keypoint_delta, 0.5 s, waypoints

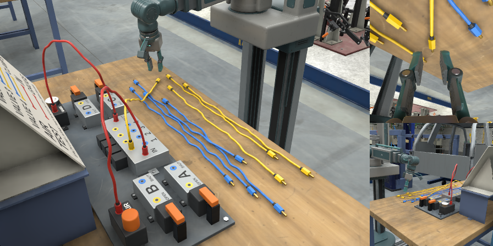R -124 555 1216, 6 97 23, -98 0 22, 25. Camera 633, -2 55 83, 100 3 0

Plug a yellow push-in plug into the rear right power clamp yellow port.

R492582460513446604521446600
